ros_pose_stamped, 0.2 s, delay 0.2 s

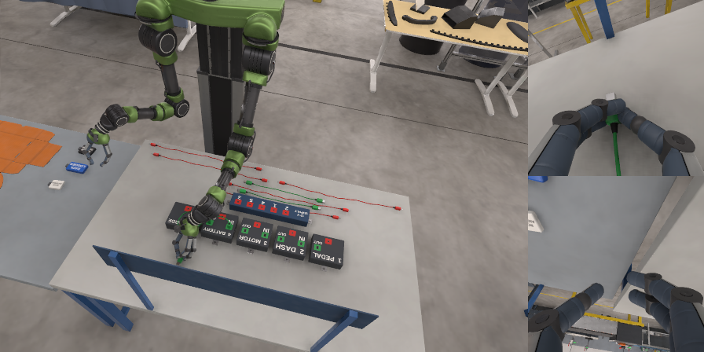R 490 -407 107, 59 1 -81, -27 94 -19, 27, tips 0 -23 146, 12 21 147, -12 21 146. L 784 96 27, 79 -6 -61, -30 -91 -30, 0, tips 0 10 144, 12 2 142, -12 -16 147. Base. Camera 1242 441 1203, -63 -7 -78, -22 97 8
right_pose: {position: {x: 0.4895, y: -0.4068, z: 0.1065}, orientation: {x: -0.159, y: 0.938, z: -0.049, w: 0.304}}
right_gripper: {position: 0.0268}
right_thumb: {thumb_x: 0.0000, thumb_y: -0.0227, thumb_z: 0.1456}
right_index: {index_x: 0.0115, index_y: 0.0210, index_z: 0.1467}
right_middle: {middle_x: -0.0115, middle_y: 0.0214, middle_z: 0.1462}
left_pose: {position: {x: 0.7842, y: 0.0959, z: 0.0271}, orientation: {x: -0.872, y: 0.205, z: -0.439, w: 0.066}}
left_gripper: {position: 0.0000}
left_thumb: {thumb_x: 0.0000, thumb_y: 0.0101, thumb_z: 0.1437}
left_index: {index_x: 0.0115, index_y: 0.0018, index_z: 0.1423}
left_middle: {middle_x: -0.0115, middle_y: -0.0158, middle_z: 0.1470}
base: {forward: 0.0000, left: 0.0000, turn_left: 0.000}

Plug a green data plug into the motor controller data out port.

right_pose: {position: {x: 0.4893, y: -0.4067, z: 0.1067}, orientation: {x: -0.159, y: 0.938, z: -0.049, w: 0.304}}
right_gripper: {position: 0.0269}
right_thumb: {thumb_x: 0.0000, thumb_y: -0.0231, thumb_z: 0.1454}
right_index: {index_x: 0.0115, index_y: 0.0207, index_z: 0.1471}
right_middle: {middle_x: -0.0115, middle_y: 0.0214, middle_z: 0.1463}
left_pose: {position: {x: 0.7655, y: 0.1268, z: 0.0852}, orientation: {x: -0.910, y: 0.103, z: -0.400, w: 0.025}}
left_thumb: {thumb_x: 0.0000, thumb_y: -0.0016, thumb_z: 0.1384}
left_index: {index_x: 0.0115, index_y: 0.0052, index_z: 0.1405}
left_middle: {middle_x: -0.0115, middle_y: 0.0038, middle_z: 0.1390}
base: {forward: 0.0000, left: 0.0001, turn_left: 0.000}
